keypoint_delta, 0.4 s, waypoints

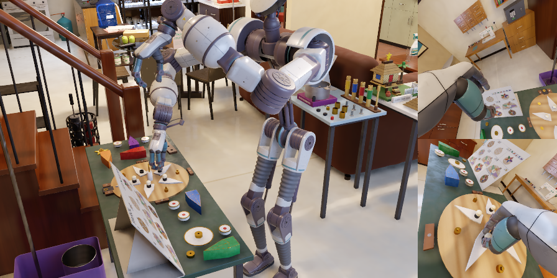R -265 970 1740, 1 100 -1, -34 0 -94, 10, tips 22 44 152, 30 73 154, 5 75 155. L -226 449 1440, 0 100 1, 77 -1 64, 50, tips 22 -23 153, 30 -93 155, 6 -93 154. Camera 1819, -1 43 90, 100 3 0

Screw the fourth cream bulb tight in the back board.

R500500498505500483492500518t500507498i500495498m500493498 L500500501503499502496499496t500501501i500499500m500500501
